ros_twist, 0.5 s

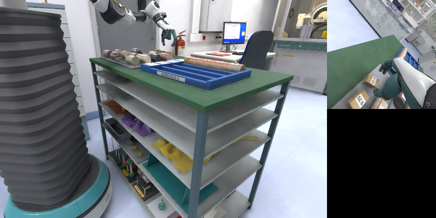R 450 -608 982, 0 0 -100, -45 -89 0, 51, tips 15 14 124, 24 80 125, 6 79 125, -10 41 66, -22 39 60. Base. Camera -722 -706 1060, 91 10 -41, 11 -99 1

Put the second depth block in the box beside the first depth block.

twist: {linear: {x: 0.001, y: 0.001, z: 0.000}, angular: {x: 0.00, y: 0.00, z: 0.00}}
gripper: {position: 0.050}
thumb: {thumb_x: 0.000, thumb_y: 0.000, thumb_z: 0.000}
index: {index_x: 0.000, index_y: 0.000, index_z: 0.000}
middle: {middle_x: 0.000, middle_y: 0.000, middle_z: 0.000}
ring: {ring_x: 0.000, ring_y: 0.000, ring_z: 0.000}
little: {little_x: 0.000, little_y: 0.000, little_z: 0.000}
cmd_vel: {linear: {x: -0.001, y: -0.002}, angular: {z: -0.001}}
